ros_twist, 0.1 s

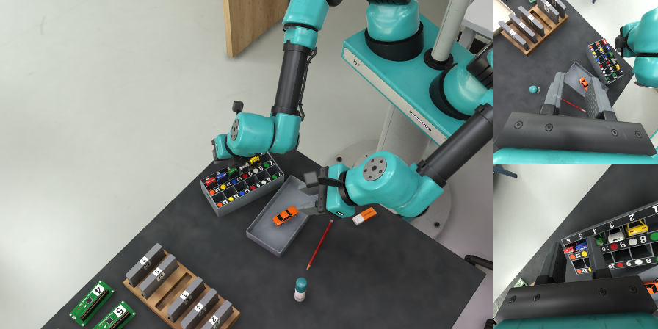R 739 -25 140, 15 -44 -89, -90 32 -31, 33. L 719 270 317, 49 -54 -68, -67 -74 11, 33. Camera 1121 681 1332, -29 -46 -84, -82 57 -3

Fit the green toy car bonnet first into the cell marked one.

right_twist: {linear: {x: 0.000, y: 0.000, z: 0.008}, angular: {x: -0.30, y: 0.02, z: 1.09}}
right_gripper: {position: 0.033}
left_twist: {linear: {x: 0.000, y: 0.001, z: 0.000}, angular: {x: 0.00, y: 0.00, z: 0.00}}
left_gripper: {position: 0.033}
